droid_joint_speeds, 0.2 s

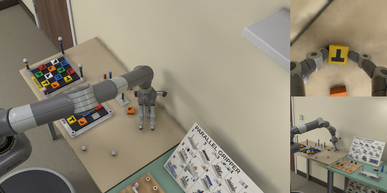R joints 35 69 46 66 -82 72 141, 768 -195 30, 10 -20 -98, -79 -61 5, 36, tips 0 -31 176, 30 116 165, 0 28 178, -30 117 163. Torso joints 755. Base. Camera 18 -880 1476, 43 43 -79, 75 -66 5

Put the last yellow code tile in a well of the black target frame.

[0.04, -0.11, 0.03, 0.09, 0.04, 0.01, -0.11, 0.86, 0.000, 0.000, 0.000, 0.000, 0.000, 0.000, 0.000, 0.000, 0.000, 0.000, 0.000, 0.000, 0.000, 0.000, 0.000, 0.00]
